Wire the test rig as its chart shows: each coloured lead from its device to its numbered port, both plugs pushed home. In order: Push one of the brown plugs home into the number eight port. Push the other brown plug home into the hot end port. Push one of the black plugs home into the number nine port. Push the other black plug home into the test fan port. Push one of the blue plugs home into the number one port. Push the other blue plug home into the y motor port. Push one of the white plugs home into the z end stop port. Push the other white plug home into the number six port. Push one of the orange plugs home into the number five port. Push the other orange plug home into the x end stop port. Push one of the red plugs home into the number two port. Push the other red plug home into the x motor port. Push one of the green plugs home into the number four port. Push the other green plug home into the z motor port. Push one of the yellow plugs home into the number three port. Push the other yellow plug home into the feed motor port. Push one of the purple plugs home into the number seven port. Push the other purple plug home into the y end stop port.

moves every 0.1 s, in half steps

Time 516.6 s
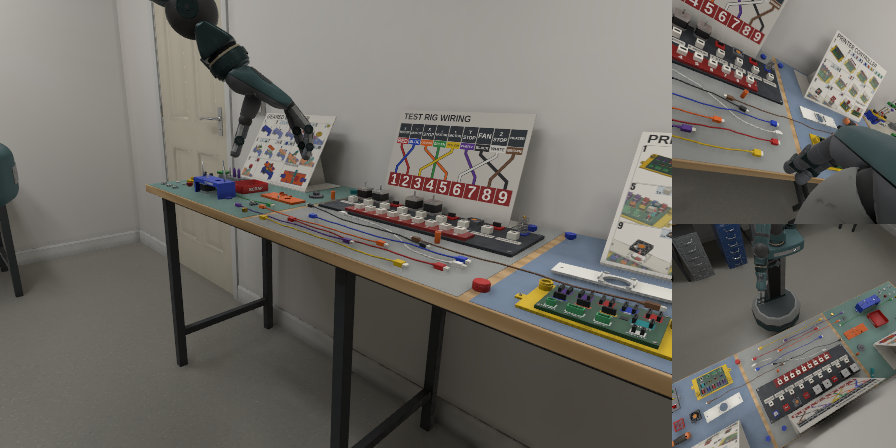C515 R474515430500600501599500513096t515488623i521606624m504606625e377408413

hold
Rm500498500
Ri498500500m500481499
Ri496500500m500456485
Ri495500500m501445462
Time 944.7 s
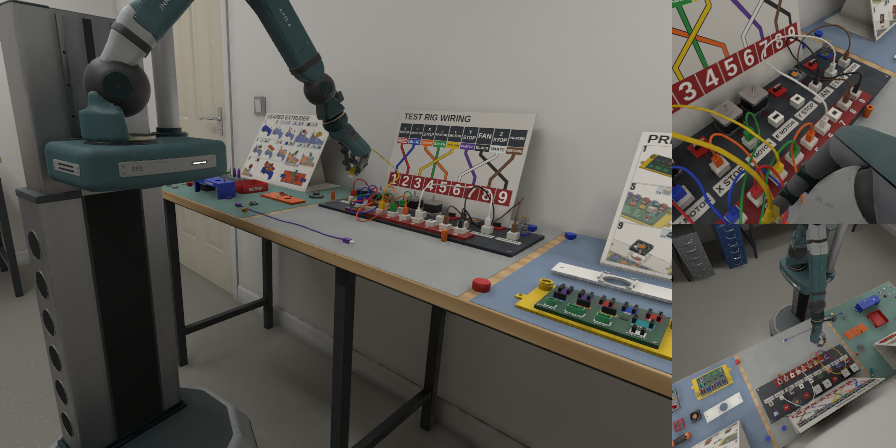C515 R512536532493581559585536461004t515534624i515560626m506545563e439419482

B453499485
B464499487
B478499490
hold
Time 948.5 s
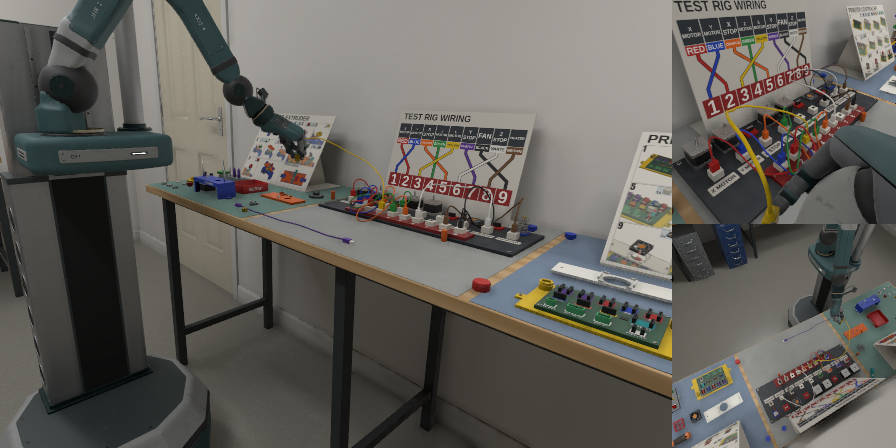C515 R473529549516581556592508461004t515534624i515560626m506545563e387415512

R500500500 B463501487
B477501491
hold
hold
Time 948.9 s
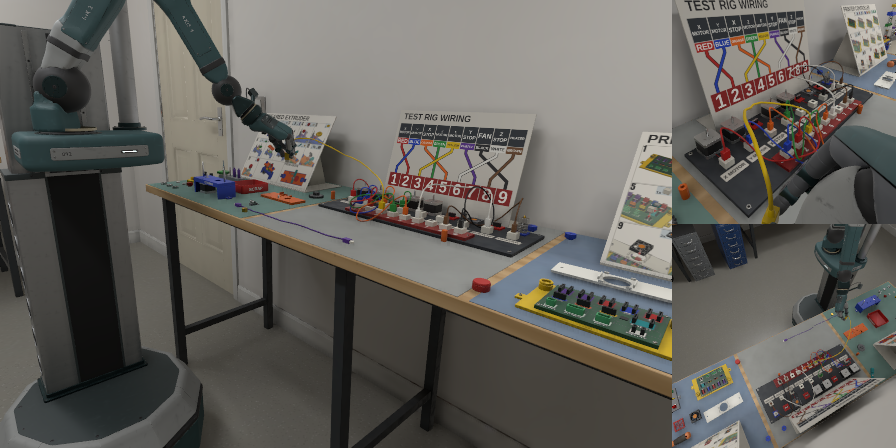C515 R466529553518581556591508459004t515534624i515560626m506545563e380415519

hold
hold
hold
hold
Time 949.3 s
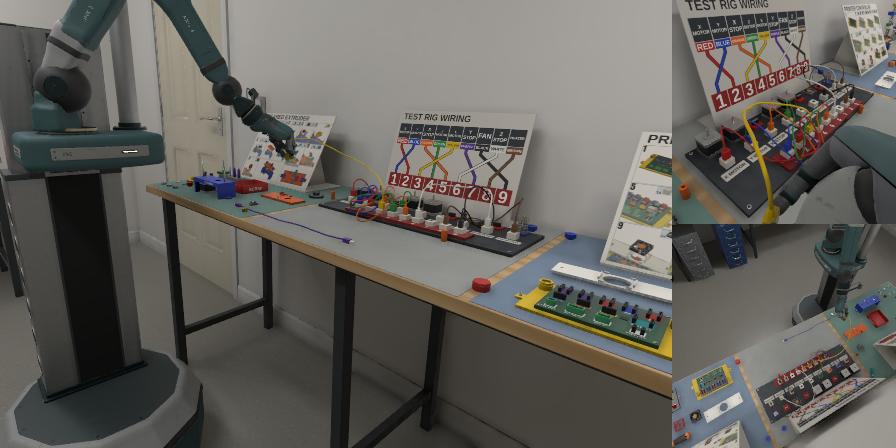C515 R466529553518581556591508459004t515534624i515560626m506545563e380415519

hold
R519500488499502499500 B500500500
R541500476499506496500
R562500464499508496500
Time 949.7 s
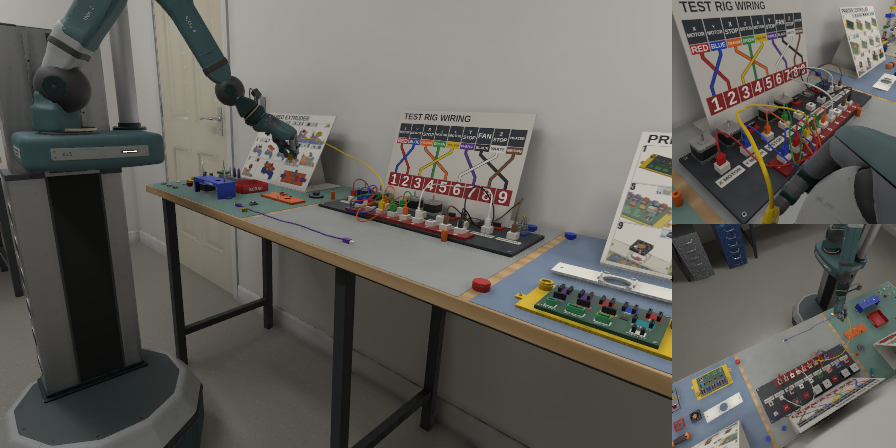C515 R470529551520581555590507458004t515534624i515560626m506545563e382416518

R571500459497508494500
R572500458497508494500
R567500460497508494500t501510497
R552500465499506496500i501492498
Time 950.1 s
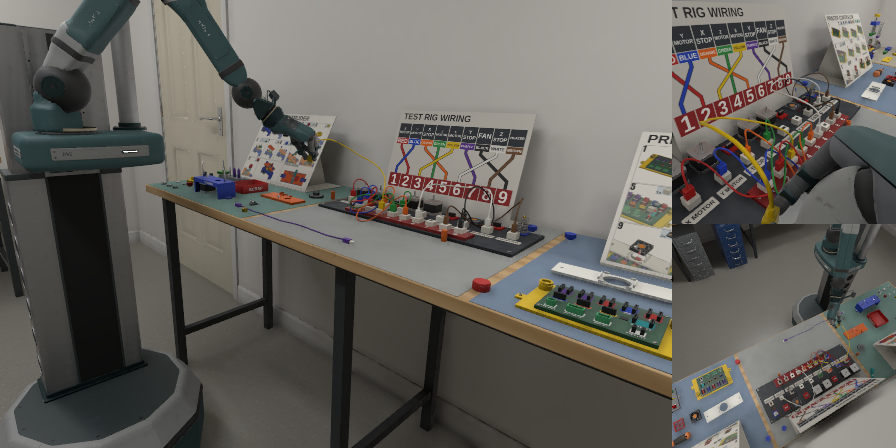C515 R485530544525581553588504453004t515534624i515560626m506545563e389420516

R539500472499504496500
R522498482t500509497
Ri502490497
hold
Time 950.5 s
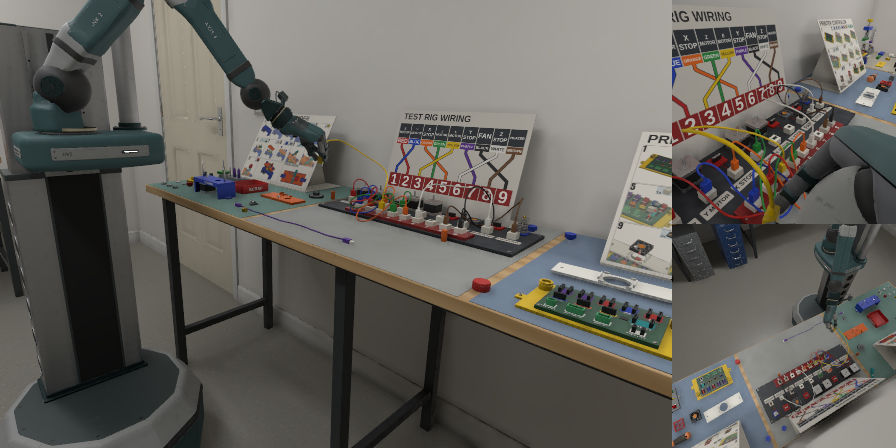C515 R490529540527581552587502451003t515535624i515561626m506545563e392422515

hold
R501500499500500500500
B499500500
R500500500 B493500497
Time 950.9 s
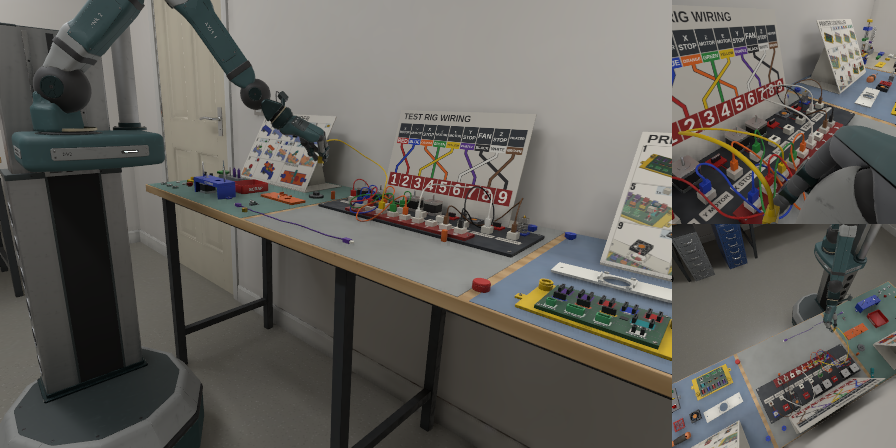C515 R491530540528581552587502451003t515535624i516561626m506545563e392422515

B480500493
B465500487
B452501484
B443501480
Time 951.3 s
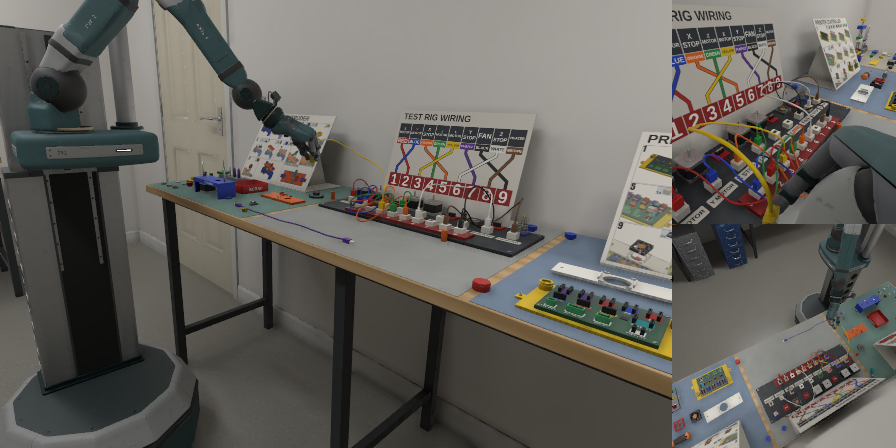C515 R483530544529581551585502448003t514535624i516561626m506545563e384422523

B437501478
B435501478
R499500499 B437501477
B444501479
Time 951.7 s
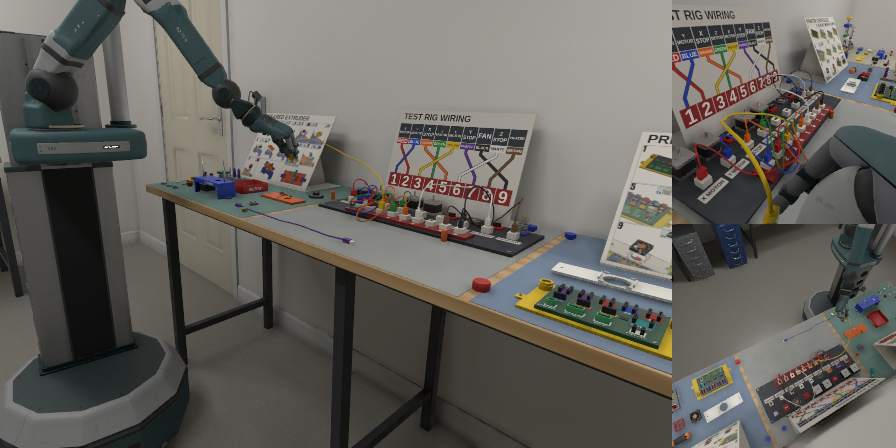C515 R467529554533581549582501443003t515535624i516561626m506545563e367422539

Rt502508498 B453501482
R501500499 B465500487
B480500494
hold
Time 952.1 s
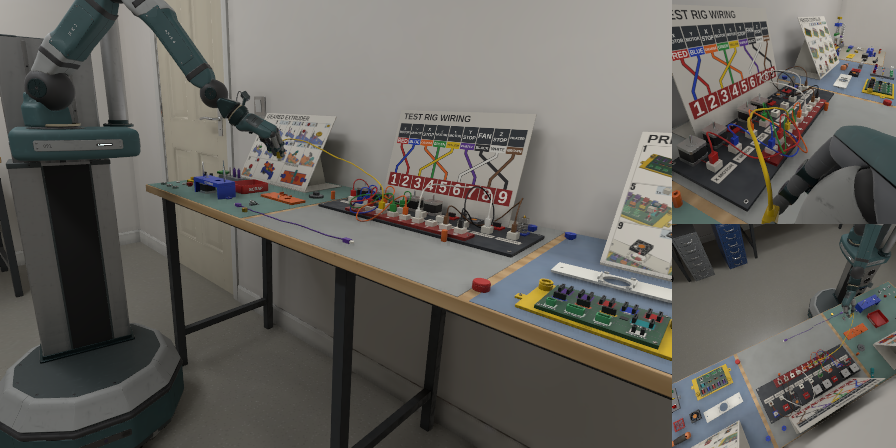C515 R458529561534581547580501440004t515534624i516561626m506545563e358422549

hold
hold
hold
hold
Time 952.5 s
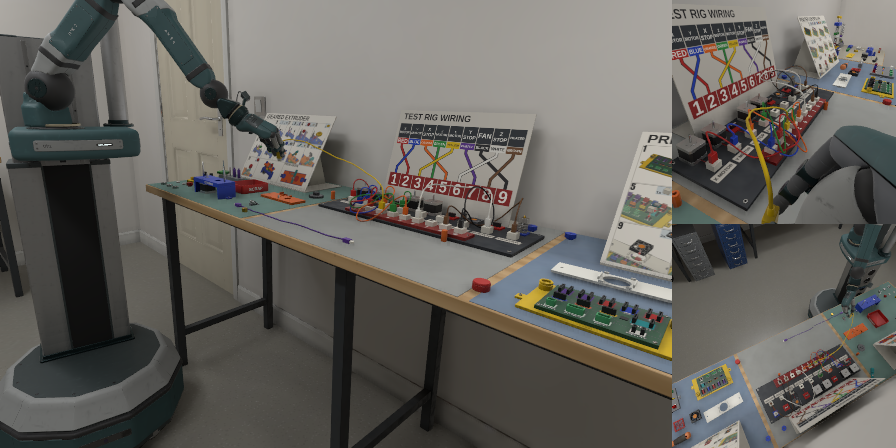C515 R459529560534581548580502440004t516534624i516561626m506545563e358422549

R500500500
hold
hold
R498502474500506500500
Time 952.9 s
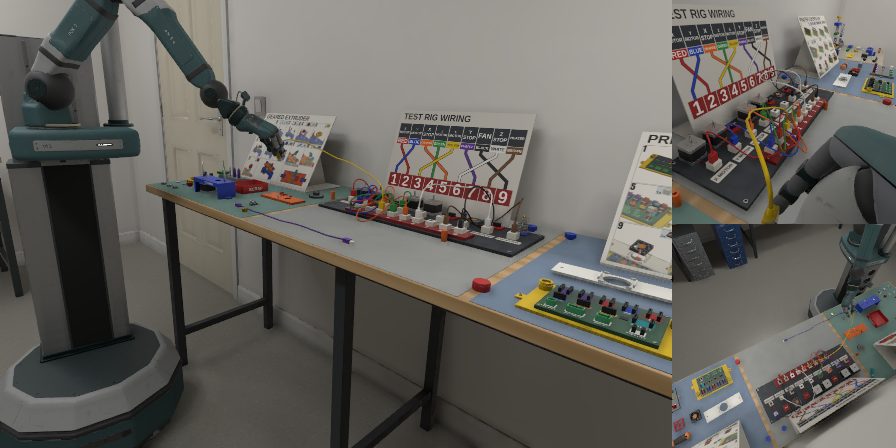C515 R459529560534581548580502440004t516534624i516561626m506545563e358422549

R498504445500510500500
R496506416500516500500
R497506402500518500500
R497508394500520500500
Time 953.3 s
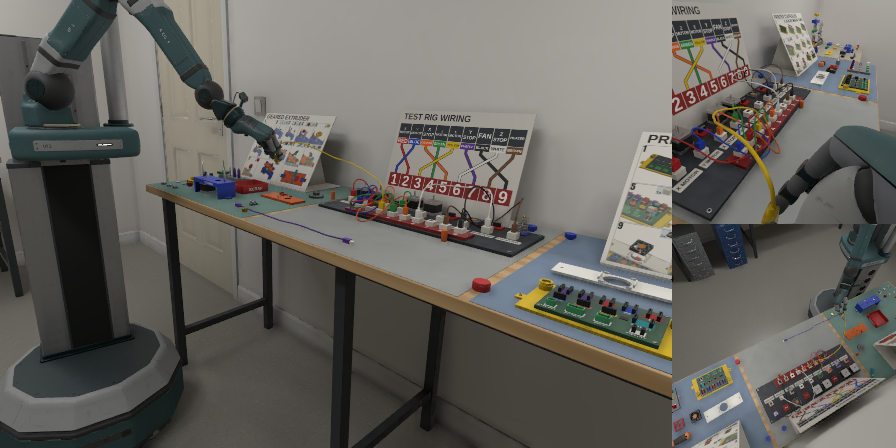C515 R459531545539581544573502432004t516534624i516561626m506545563e358422544

R496508389500520500500
R496508387500520500500
R496508387500520500500t501510497
R496510387500520500500
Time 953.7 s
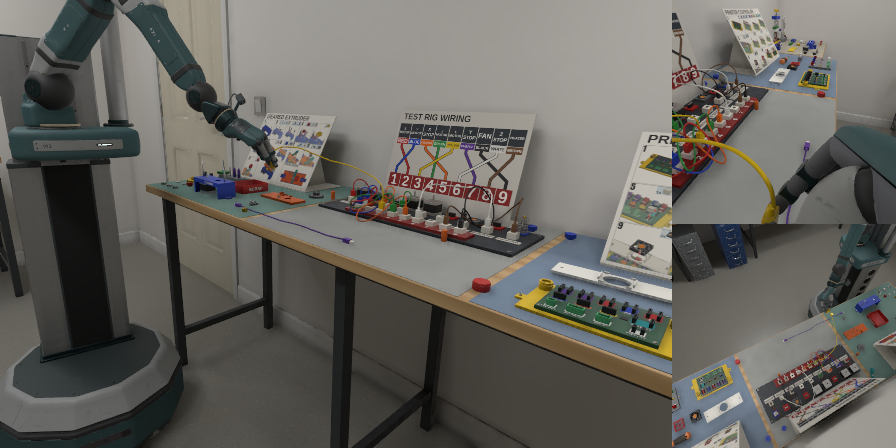C515 R459532523545581538563502422003t516534624i516561626m506545563e359424536

R494508388500520500500
R496506392499518499500t501509498
R495506404499516499500
R496506422500512500500
